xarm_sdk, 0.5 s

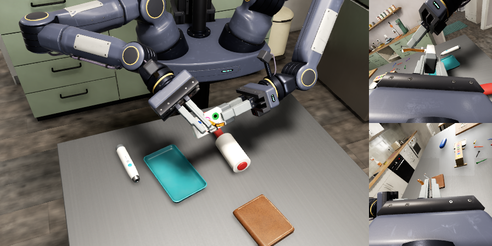R 602 -124 202, 78 53 -31, 40 -82 -41, 7. L 536 -60 169, 29 -94 -17, -85 -17 -49, 26. Camera 1110 -258 710, -71 13 -69, 17 99 1
right.set_servo_cartesian([601.9, -124.4, 202.2, -127.7, -59.1, -22.2])
right.set_gripper_position(51)
left.set_servo_cartesian([535.6, -60.4, 168.6, -109.6, -58.6, -146.0])
left.set_gripper_position(197)

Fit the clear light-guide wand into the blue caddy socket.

right.set_servo_cartesian([586.7, -125.9, 193.1, -131.7, -59.8, -19.6])
right.set_gripper_position(3)
left.set_servo_cartesian([535.9, -60.2, 168.6, -106.6, -59.0, -146.4])
left.set_gripper_position(0)
